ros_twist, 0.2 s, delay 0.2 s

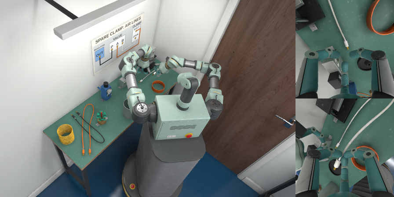R 593 -13 937, 39 36 -85, -62 -58 -53, 2, tips 0 -16 133, 7 2 134, -4 2 133. L 629 96 899, 0 0 -100, -64 -77 0, 26, tips 0 21 132, 18 -10 133, -18 -11 133. Base. Camera -627 422 2188, 60 -20 -78, -15 -98 14

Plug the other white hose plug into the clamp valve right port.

right_twist: {linear: {x: 0.000, y: 0.000, z: 0.000}, angular: {x: 0.00, y: 0.00, z: 0.00}}
right_gripper: {position: 0.000}
right_thumb: {thumb_x: 0.000, thumb_y: 0.000, thumb_z: 0.000}
right_index: {index_x: 0.000, index_y: 0.000, index_z: 0.000}
right_middle: {middle_x: 0.000, middle_y: 0.000, middle_z: 0.000}
left_twist: {linear: {x: 0.025, y: -0.022, z: -0.167}, angular: {x: 0.00, y: 0.00, z: 0.00}}
left_gripper: {position: 0.026}
left_thumb: {thumb_x: 0.000, thumb_y: 0.000, thumb_z: 0.000}
left_index: {index_x: 0.000, index_y: 0.000, index_z: 0.000}
left_middle: {middle_x: 0.000, middle_y: 0.000, middle_z: 0.000}
cmd_vel: {linear: {x: 0.000, y: 0.000}, angular: {z: 0.00}}
